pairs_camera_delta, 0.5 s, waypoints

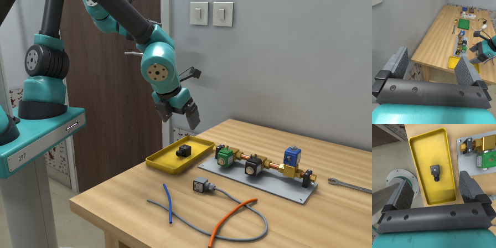R -16 -15 933, 27 72 64, 79 21 -57, 91. L -122 -326 1147, 91 32 -26, -38 44 -81, 94. Camera 431, 1 -94 -34

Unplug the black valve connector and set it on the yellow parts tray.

R: position x=+0 y=-3 z=-1 rotation rx=+0.0 ry=-0.2 rz=+0.1 grip=+2
